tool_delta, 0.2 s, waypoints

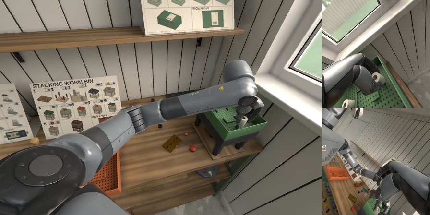R 332 174 83, -44 82 37, -63 -58 52, 24, tips 16 26 124, 25 67 124, 6 67 125, -13 40 66. L 324 384 358, -1 100 -2, -96 -1 -27, 23, tips 17 -26 123, 25 -66 124, 6 -65 125, -14 -43 56. Base. Head 30 42. Camera 614, 0 67 74, 100 0 0

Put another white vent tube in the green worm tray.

R500501500500500500499t500499500i500501500m500500500r500500500 L499500501500500500484t502479494i499511497m500512495r500500500 B500500500
